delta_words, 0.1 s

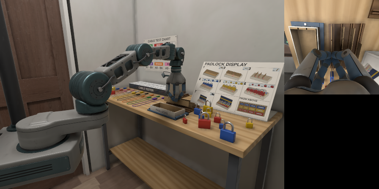R 192 262 930, 0 100 -1, 100 0 -6, 3, tips 0 -11 156, 11 0 157, 0 11 157, -11 0 157. Base. Camera 1146, -1 24 97, 100 4 0

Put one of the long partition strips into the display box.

R left 27 up 22 near 28 tipnear 1 cw 2 tipright 1 close 3t500512493i480500487m500480487r521500487 B500500500
